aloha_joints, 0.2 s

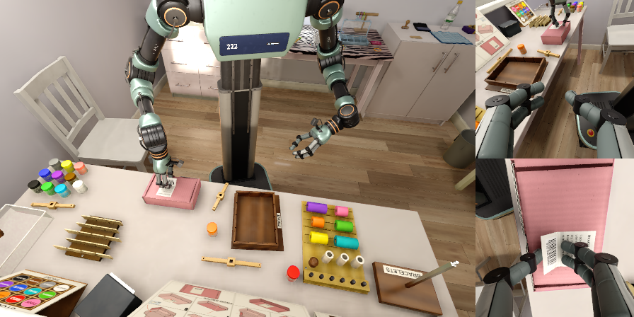R joints -26 34 113 29 -82 32, 295 -365 67, 4 -1 -100, 95 -32 4, 23, tips 0 -23 145, 12 17 147, -12 17 147. L joints -28 28 112 83 -71 -12, 297 150 152, 11 -84 -54, -98 0 -21, 29, tips 0 24 145, 12 -23 147, -12 -23 146. Torso joints 805. Base. Camera 888 -198 817, -66 13 -74, 18 98 1
[-0.487, 0.489, 1.953, 1.452, -1.231, -0.205, 0.23, 0.000, 0.024, 0.145, 0.012, -0.023, 0.147, -0.012, -0.023, 0.146, -0.459, 0.592, 1.980, 0.504, -1.425, 0.554, 0.18, 0.000, -0.023, 0.145, 0.012, 0.017, 0.147, -0.012, 0.017, 0.147, 0.805, 0.000, 0.000, 0.000]

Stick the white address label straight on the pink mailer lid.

[-0.486, 0.488, 1.953, 1.453, -1.231, -0.205, 0.23, 0.000, 0.023, 0.145, 0.012, -0.022, 0.147, -0.012, -0.023, 0.146, -0.348, 0.567, 1.886, 0.582, -1.581, 0.492, 0.17, 0.000, -0.021, 0.145, 0.012, 0.017, 0.147, -0.012, 0.017, 0.147, 0.805, 0.000, 0.000, 0.000]
